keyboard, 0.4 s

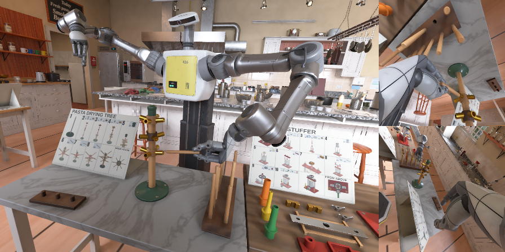R -514 -33 911, -2 100 2, 49 3 -87, 27, tips 14 21 134, 17 81 136, 7 47 80, -11 43 71. L 42 260 581, -93 21 32, -28 -94 -18, 0, tips 17 -39 134, 18 -61 135, 7 -48 68, -11 -46 60. Base. Camera 471, 2 27 96, 100 -6 0

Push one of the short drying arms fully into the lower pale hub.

R> x1 L> a4 f2 w2 q1
